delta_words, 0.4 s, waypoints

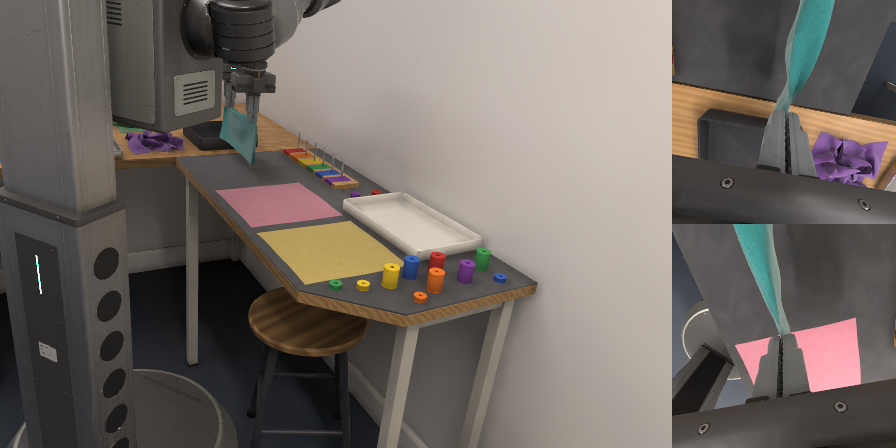R -194 386 1571, 0 100 -1, 87 1 48, 2. L -281 387 1732, 0 100 0, -88 0 -48, 2. Base. Camera 563, 4 40 92, 100 -10 0

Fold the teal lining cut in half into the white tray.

R right 12 up 1 near 3 ccw 4 close 2 L right 2 up 1 near 9 ccw 4 close 2 B500500500
